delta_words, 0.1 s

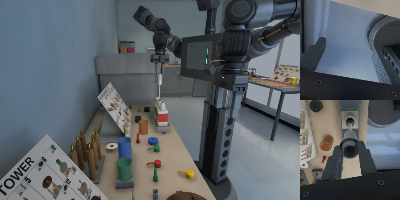R 62 141 1048, 0 100 0, 95 0 31, 26. L 252 186 508, 0 100 0, -12 0 99, 78. Base. Camera 486, 0 29 96, 100 1 0

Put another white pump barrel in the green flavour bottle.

R down 8 close 6 L near 1 B500500500
